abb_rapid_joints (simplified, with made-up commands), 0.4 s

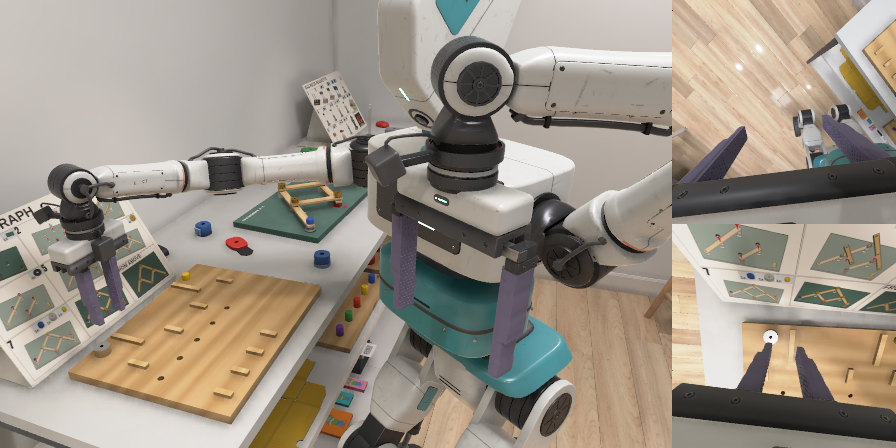R joints 84 36 -67 54 -105 104 74, 594 -353 879, -2 1 -100, -86 -51 1, 40. L joints -9 138 37 105 -38 94 -143, 349 268 1107, 0 0 -100, 0 -100 0, 128. Torso joints 270. Base. Camera 698 571 1442, -51 -74 -43, -82 57 -2
T_ROB_R: MoveAbsJ [84.4,36.5,-67.4,53.6,-104.5,103.5,74.3], v10, fine, tool0;
T_ROB_R: g_MoveTo 40.3;
T_ROB_L: MoveAbsJ [-9.0,138.3,36.8,104.8,-38.5,94.0,-143.0], v10, fine, tool0;
T_ROB_L: g_MoveTo 128.0;
Set_torso [270.4];
Set_base [0.0,0.0,0.0];

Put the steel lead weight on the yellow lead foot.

T_ROB_R: MoveAbsJ [84.0,31.1,-68.9,45.1,-106.6,98.6,70.5], v100, fine, tool0;
T_ROB_L: MoveAbsJ [-9.0,138.3,36.7,104.8,-38.5,94.0,-143.0], v10, fine, tool0;
Set_base [-0.1,0.0,0.0];
